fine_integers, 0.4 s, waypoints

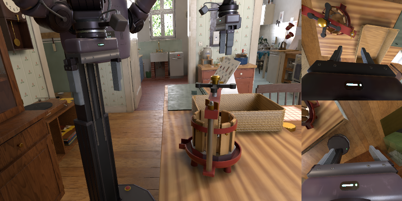R 392 -350 337, 0 0 -100, 0 -100 0, 110. L 575 117 390, 0 0 -100, -50 86 0, 60. Base. Camera 725 -642 447, -52 79 -31, 85 53 -6
39194,-34959,33719,31410,-4,-34,11000,57541,11680,38992,8199,-30314,-38,5962,0,0,0

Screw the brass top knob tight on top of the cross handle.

done
